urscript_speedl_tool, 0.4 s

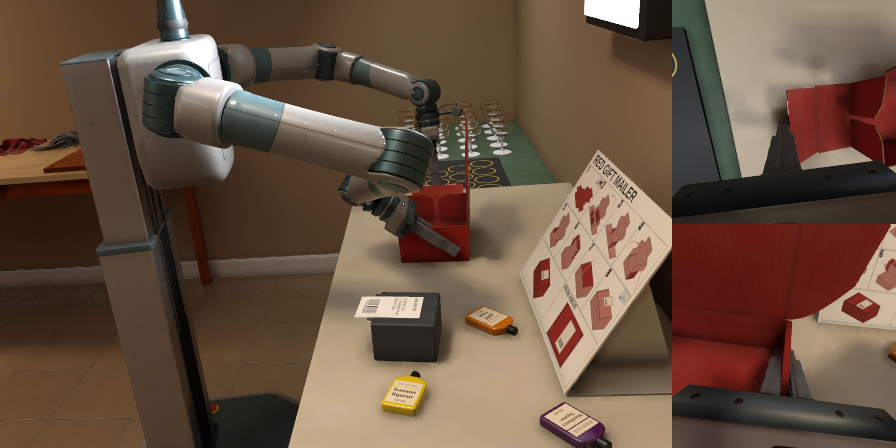R 205 600 1345, 78 60 -14, -17 0 -99, 9. L 227 577 1753, 5 98 -17, -11 -16 -98, 0. Base. Camera 632, -4 36 93, 99 11 0

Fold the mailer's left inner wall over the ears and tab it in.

speedl(in_tool([0.000, 0.000, 0.000, 0.00, 0.00, 0.00]), a=5) # right
rq_move(242) # right
speedl(in_tool([-0.003, 0.119, 0.019, -0.53, -0.13, 0.09]), a=5) # left
rq_move(255) # left
set_base([0.000, 0.000, 0.000])
